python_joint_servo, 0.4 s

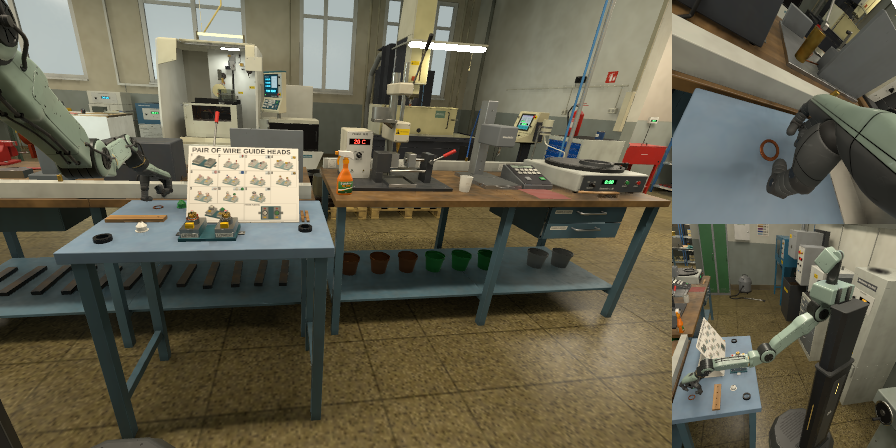R joints -72 46 47 -24 -65 41, 371 714 898, 0 -2 -100, 82 58 -1, 30, tips 22 22 129, 22 90 130, 8 52 90, -13 48 79. Torso joints 686. Base. Camera 221 -726 1320, 56 75 -37, 81 -58 5
arm.servo_j([-1.260, 0.807, 0.821, -0.412, -1.136, 0.722])
arm.gripper.move(0.030)
arm.move_thumb(0.022, 0.022, 0.129)
arm.move_index(0.022, 0.090, 0.130)
arm.move_middle(0.008, 0.052, 0.090)
arm.move_ring(-0.013, 0.048, 0.079)
torso.move(0.686)
base.move(0.000, 0.000, 0.000)

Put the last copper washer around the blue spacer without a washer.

arm.servo_j([-1.259, 0.820, 0.739, -0.427, -1.059, 0.755])
